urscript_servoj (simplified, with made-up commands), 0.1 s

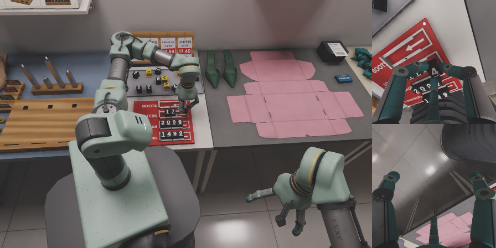R joints 106 41 -76 114 -120 136 116, 412 -185 255, 0 0 -100, 0 100 0, 142, tips 0 -82 147, 71 41 147, -71 41 147. L joints 90 74 -92 125 -125 110 -3, 365 363 73, -3 1 -100, 95 -32 -3, 26, tips 0 20 146, 18 -10 146, -19 -11 146. Torso joints 313. Base. Camera 76 -242 915, 25 50 -83, 92 -39 4
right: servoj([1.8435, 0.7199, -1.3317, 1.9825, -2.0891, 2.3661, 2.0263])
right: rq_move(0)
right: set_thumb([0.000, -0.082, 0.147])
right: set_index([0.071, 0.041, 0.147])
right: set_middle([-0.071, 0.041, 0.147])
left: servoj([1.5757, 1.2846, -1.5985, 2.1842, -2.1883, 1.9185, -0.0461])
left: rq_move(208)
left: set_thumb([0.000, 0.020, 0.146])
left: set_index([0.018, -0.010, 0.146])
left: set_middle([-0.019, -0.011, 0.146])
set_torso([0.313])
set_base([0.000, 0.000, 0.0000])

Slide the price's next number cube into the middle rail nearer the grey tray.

left: servoj([1.5226, 1.3044, -1.6007, 2.1927, -2.1968, 1.8366, -0.0249])
left: rq_move(234)
left: set_thumb([0.000, 0.016, 0.145])
left: set_index([0.011, -0.008, 0.143])
left: set_middle([-0.011, -0.006, 0.143])
set_base([0.000, 0.000, -0.0006])
